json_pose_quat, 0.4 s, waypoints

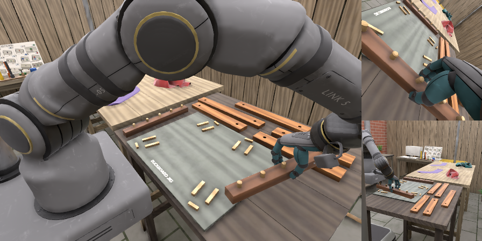R 454 -227 89, 0 0 -100, 24 97 0, 26, tips 13 21 104, 18 59 105, 3 60 105. Base. Camera 81 -361 419, 49 72 -50, 80 -59 -6
{"arm": {"position": [0.454, -0.227, 0.089], "rotation": [0.002, -0.120, -0.993, 0.001], "gripper": 0.026, "thumb": [0.013, 0.021, 0.104], "index": [0.018, 0.059, 0.105], "middle": [0.003, 0.060, 0.105]}, "base": [0.000, 0.000, 0.000]}

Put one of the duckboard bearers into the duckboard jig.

{"arm": {"position": [0.474, -0.196, 0.091], "rotation": [0.004, -0.388, -0.922, 0.000], "gripper": 0.011, "thumb": [0.014, 0.032, 0.102], "index": [0.018, 0.053, 0.103], "middle": [0.003, 0.056, 0.104]}}
